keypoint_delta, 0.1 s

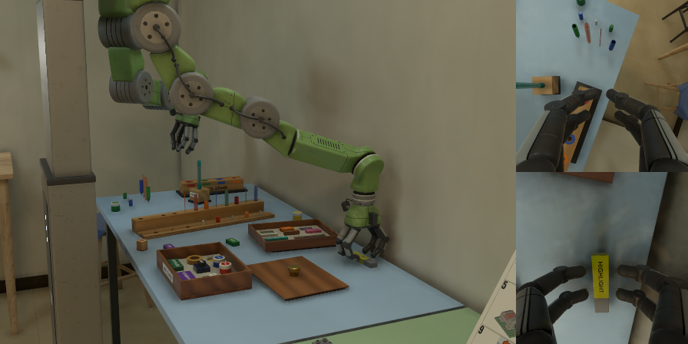R 276 564 1516, 0 100 0, 89 0 46, 38, tips 18 -27 131, 18 27 131, -18 27 131, -18 -27 131. L -289 400 2233, -27 95 -16, -66 -6 75, 11, tips 18 13 147, 18 -14 147, -18 -26 147, -18 28 147. Base. Camera 572, 0 21 98, 100 -1 0

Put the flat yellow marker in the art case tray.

R499501500505501502497501497t500500500i500500500m500500500r500500500 L499500500t500499500i500500500m500500500r500499501 B500500500
